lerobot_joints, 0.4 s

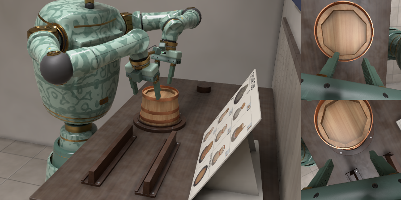R joints 98 41 -81 121 -114 95 141, 424 -86 149, 1 31 -95, 100 0 1, 85. L joints 109 34 -91 120 130 -94 23, 402 67 157, -5 -20 -98, -100 1 5, 53. Torso joints 261. Base. Camera 1056 -1100 586, -48 80 -36, 85 52 2
{"right_j1.pos": 97.7, "right_j2.pos": 41.4, "right_j3.pos": -80.8, "right_j4.pos": 121.0, "right_j5.pos": -114.4, "right_j6.pos": 95.1, "right_j7.pos": 140.8, "right_grip.pos": 77, "left_j1.pos": 109.3, "left_j2.pos": 34.0, "left_j3.pos": -91.2, "left_j4.pos": 119.6, "left_j5.pos": 129.7, "left_j6.pos": -94.0, "left_j7.pos": 22.9, "left_grip.pos": 48, "t1.pos": 261.2, "forward.pos": 0.0, "left.pos": 0.0, "turn_left.pos": 0.0}

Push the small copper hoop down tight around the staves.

{"right_j1.pos": 97.7, "right_j2.pos": 41.4, "right_j3.pos": -80.8, "right_j4.pos": 121.0, "right_j5.pos": -114.4, "right_j6.pos": 95.2, "right_j7.pos": 140.7, "right_grip.pos": 77, "left_j1.pos": 102.9, "left_j2.pos": 43.8, "left_j3.pos": -87.2, "left_j4.pos": 120.4, "left_j5.pos": 124.6, "left_j6.pos": -89.9, "left_j7.pos": 12.2, "left_grip.pos": 78, "t1.pos": 261.2, "forward.pos": 0.0, "left.pos": 0.0, "turn_left.pos": 0.0}
